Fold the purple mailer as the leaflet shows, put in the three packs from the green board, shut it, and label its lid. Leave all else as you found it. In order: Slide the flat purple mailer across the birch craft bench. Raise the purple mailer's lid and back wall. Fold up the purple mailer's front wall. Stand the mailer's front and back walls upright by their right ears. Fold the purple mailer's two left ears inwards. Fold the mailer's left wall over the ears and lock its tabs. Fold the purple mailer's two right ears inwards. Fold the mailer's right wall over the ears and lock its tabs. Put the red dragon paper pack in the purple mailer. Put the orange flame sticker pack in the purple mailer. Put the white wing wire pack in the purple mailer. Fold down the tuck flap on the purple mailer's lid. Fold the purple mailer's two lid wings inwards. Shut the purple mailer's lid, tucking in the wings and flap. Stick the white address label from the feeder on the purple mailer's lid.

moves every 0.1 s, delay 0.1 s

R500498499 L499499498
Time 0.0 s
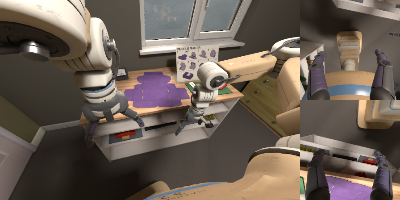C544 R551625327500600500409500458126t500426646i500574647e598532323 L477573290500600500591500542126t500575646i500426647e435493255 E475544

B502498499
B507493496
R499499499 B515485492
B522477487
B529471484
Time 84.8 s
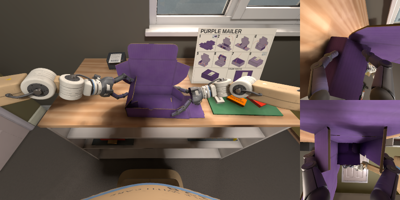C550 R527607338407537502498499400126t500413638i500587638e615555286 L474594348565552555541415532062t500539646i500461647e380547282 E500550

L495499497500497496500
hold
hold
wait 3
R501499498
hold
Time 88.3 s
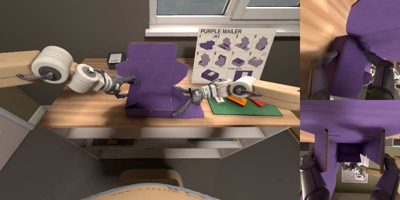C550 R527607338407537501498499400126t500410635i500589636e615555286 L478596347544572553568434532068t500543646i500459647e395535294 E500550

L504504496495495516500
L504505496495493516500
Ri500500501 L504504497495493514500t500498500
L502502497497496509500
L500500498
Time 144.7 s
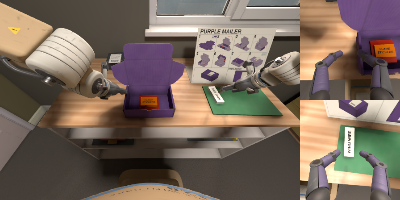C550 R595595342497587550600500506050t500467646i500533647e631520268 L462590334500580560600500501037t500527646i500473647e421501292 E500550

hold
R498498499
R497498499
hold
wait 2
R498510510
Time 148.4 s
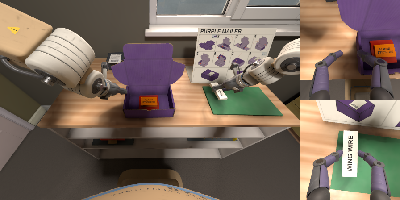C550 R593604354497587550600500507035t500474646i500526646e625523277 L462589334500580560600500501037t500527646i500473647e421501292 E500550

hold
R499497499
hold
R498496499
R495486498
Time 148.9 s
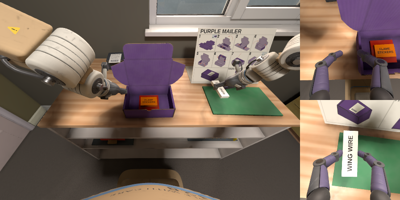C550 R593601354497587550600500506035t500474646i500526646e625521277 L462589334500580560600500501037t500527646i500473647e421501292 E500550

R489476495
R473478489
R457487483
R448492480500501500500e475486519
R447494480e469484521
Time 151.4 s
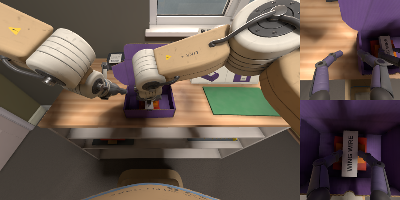C550 R500607339499587550600500503035t500474646i500526646e546519296 L463590334500580560600500501037t500527646i500473647e422501292 E500550

hold
hold
R502499499
R503499499
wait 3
Rt500505499i500493499 L507493501504499500500t500494500i500505500
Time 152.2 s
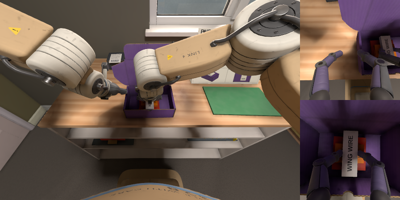C550 R500607339499587550600500503035t500474646i500526646e547519296 L463590334500580560600500501037t500527646i500473647e422501292 E500550

Rt500501500i500499500 L514488502508499500500
Rt500498500i500502500 L518486502509499500500i500505500e528490496
R501499498t500496500i500504500 L517487502509499500500t500496499i500506499e529487493
Rt500495500i500504500 L510491502t500499500i500502500e520492494
R501497498 L504496500502500500500
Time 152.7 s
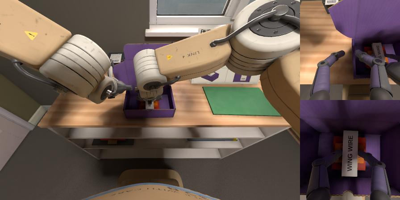C550 R500607339499587550600500503041t500471646i500529647e546519296 L469584336499571570600499502024t500520646i500480646e432497290 E500550

R502484497 Lt500501500
R506470494t500495500i500505500 Li500499500
R514459492500500502500t500495500i500506500
R523456493500498504500
R534459497499495509500t500498500
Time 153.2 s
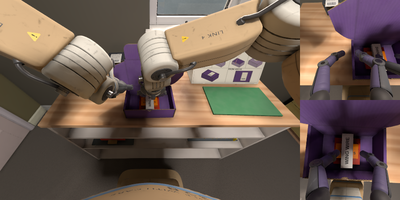C550 R504594337497587550600502503054t500464646i500535647e552512295 L470584336499571570600499502025t500521646i500479646e435496289 E500550

R541463502499492514500
R545467504498491516500
R546466505498491517500
R544467505498491517500
R543468505499491516500
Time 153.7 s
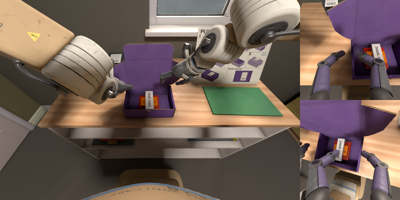C550 R525576338467583546595528517056t500463646i500536647e593506292 L469584336499571570600499502025t500521646i500479646e434496289 E500550

R543468505499491516500e562518465
R543468505498491517500e551518465
R538471505498491515500
R531476504499493512500
R518486502500496507500
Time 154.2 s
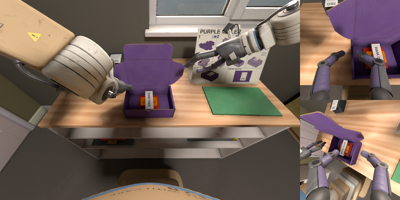C550 R545560341439570536579553530056t500463646i500536647e624515275 L469584336499571570600499502025t500521646i500479646e434496290 E500550

R506494500500499503500
hold
R498498499
hold
hold
R498499499
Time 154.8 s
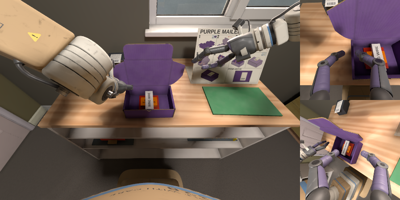C550 R549558341435567535576557532056t500463646i500536647e627517272 L469584336499571570600499502025t500521646i500479646e434496289 E500550

R496499499 L498498499
hold
L498499498
hold
L499499499
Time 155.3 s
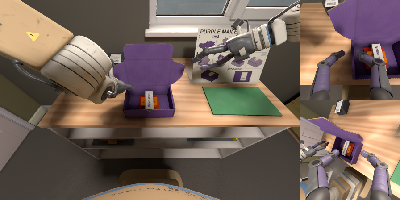C550 R548558341435568535576557532056t500463646i500536647e627517272 L469584336499571570600499502025t500521646i500479646e433496289 E500550

R497498500498501501500 L500503503501500500500t500495500i500504500
R493496504494505504500 L503514511502500501500
R490494508491509507500 L506525518504500501500i500504500
R490493509491510508500 L506533519505500500500t500497499i500506499
R489493509490510508500 L504537516506500500500t500499500i500502500
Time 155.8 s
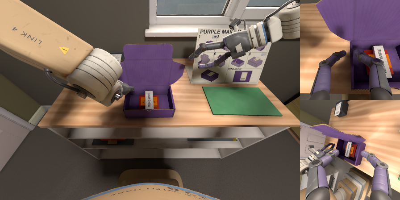C550 R545556344433566534574565519056t500463646i500536647e625517274 L471592342498568573600500503016t500516646i500483646e437502293 E500550

R489493508490510508500 L501537510507500500500
R488493508490511508500 L499535505506500500500t500501501
R489494509490511508500 L499528502504501500500e505533509
R489493509490510508500 L499522500e498528508
R489493509490510508500 L499516499501500500500e498521505
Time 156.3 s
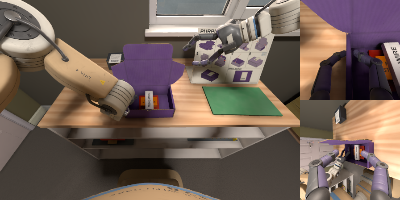C550 R540553349430563535565576493056t500463646i500536647e621517278 L472610347498562578600501502014t500516646i500485646e444520299 E500550

R488493508490510508500 L499510499
R489494508490511508500 L499506498
R489493509490510508500
R488494509490510508500
R487497508492509507500
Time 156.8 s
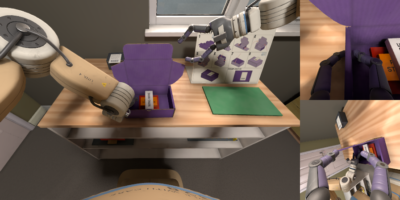C550 R534550355428559536549581467056t500463646i500536647e617518283 L472613347498564577600501503015t500516646i500485646e442524301 E500550

R485504506495505504500
R484512505498502502500
R482515505
R483514501502501500500
R488511492509500499500
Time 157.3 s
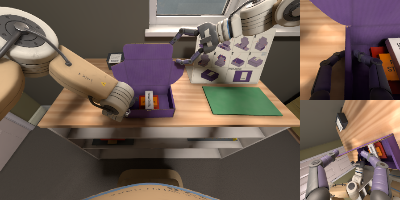C550 R526555358427557537542581458056t500463646i500536647e613521288 L472613347498564577600501502015t500516646i500485646e442524301 E500550

R494507483515498499500 L499502499504500500500
R498504478517497499500
R498504477518497499500e519511486
R498505476518496499500e519512485
R499505477517494499500
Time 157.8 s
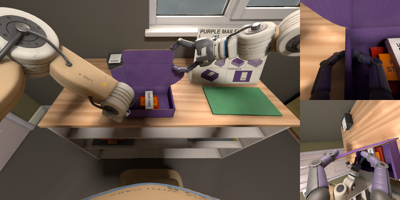C550 R524559350426546549544588483057t500463646i500536647e620527283 L472613347498563577600501502015t500516646i500485646e442524301 E500550

R499507477516491498500
R499508478515489498500
R499509479515488498500
R500508482515488496500
R499505489514490494500
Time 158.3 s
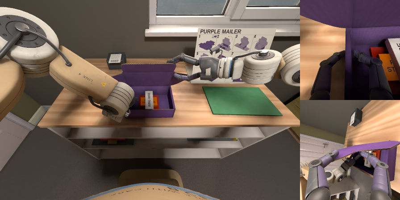C550 R524563339419535548547587516057t500462646i500536647e628535276 L472613347498563577600501502015t500516646i500485646e442524301 E500550

R498503495514491492500
R498502499514492491500t500501499
R498501502515494490500
R498501506515497489500
R499500510514499487500
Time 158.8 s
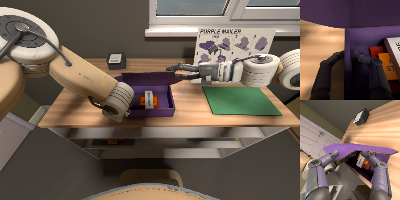C550 R524565337418536545555571544056t500463645i500536647e628536275 L472613347498564577600501502015t500516646i500484646e442524301 E500550

R499499513510501484500
R499498515505501482500t500501501e482473516
R498498514500501481500e477468518
R498498513496501481500t500503501i500504500 Li500504499
R498499512494500481500t500504500i500505500
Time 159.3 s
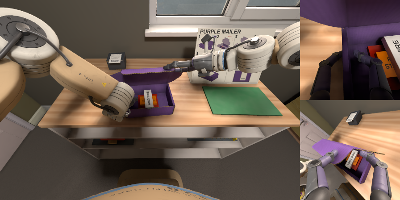C550 R524565344430553548571549550056t500460646i500533646e622526282 L471613347497563577600501503018t500516646i500482647e442524301 E500550

R498499511493500480500t500505500 Li500505499
R498500510492501480500t500506500i500505500
R498499509492501481500t500503500i500503501 Li500506499
R498498506494501481500t500506499i500494499
R498497503495502480500t500511498i500484497 Li500506499
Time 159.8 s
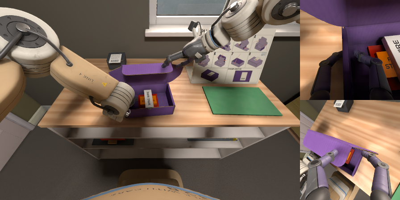C550 R524564349451578539584530546061t500460646i500537647e605511289 L472613347497564577600501503017t500516646i500482647e443524301 E500550

R498497500496502480500t500517497i500476495
R499496500497501479500t500502500i500505501 Li500507498
R500496501498499480500
R501497502498495483500
R502498503499488489500t500498501i500507501 Li500507498
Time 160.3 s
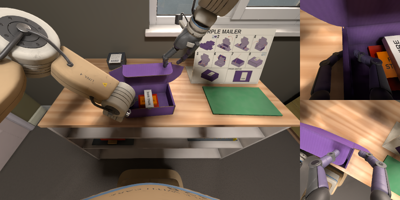C550 R524562350479592534589504546052t500464645i500532646e582499291 L472613347497563577600501503017t500516646i500483647e443524301 E500550

R503500505500484494500t500499501
R505501506500483496500t500501501 Li500507498
R505501506499483498500t500503500
R504503506497484502500t500505500
R503505505494487507500t500506500 Li500508497
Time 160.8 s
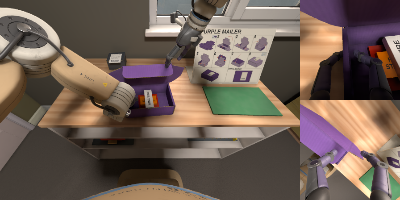C550 R526561353477594526572499570061t500458646i500536647e576497291 L472613347497564577600501503016t500516646i500483647e443524301 E500550

R502507504492492511500t500507500
R500508502491500511500t500507500e505512507
R496509500493509507500t500507500e504509505
R491508499496515503500t500507499 Li500508497
R488508498498518500500
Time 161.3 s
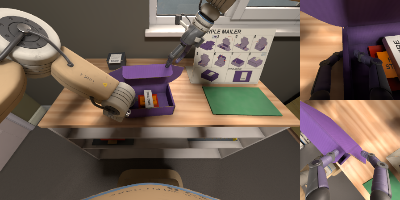C550 R525564354461591513569519570056t500463646i500536647e578502293 L471613347497563577600501503016t500516646i500483647e443525301 E500550

R489508498499517498500 Li500509497
R493506498500510498500
Rt500500501
Rt500499501
Rt500498501 Li500510497
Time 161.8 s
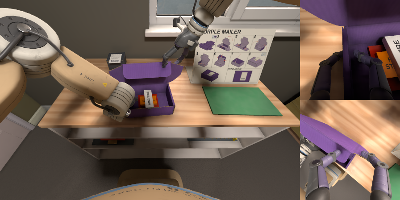C550 R523566354464592518580520557053t500467645i500537647e578503294 L471613347497564577600501503016t500516646i500483647e443525301 E500550

Rt500497501 Lt500503500i500506497
Rt500497501 L501496495t500515500i500493498
L501487490t500520499i500484498
Rt500498501 L499473487501499499500i500481499
Rt500498501 L495460487497497499500t500508500i500485501e497460489
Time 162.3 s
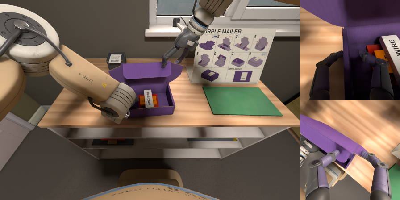C550 R523566354464592518580520557056t500464646i500537647e578503293 L472609344497563578600501503042t500533646i500474645e444523300 E500550

L493455485493498500500e487449484
L493452482491502500500i500497501e472450482
L495457480490508500500e459460483
L497464480491514501500
Ri500499499 L498469482492516501500e447484487
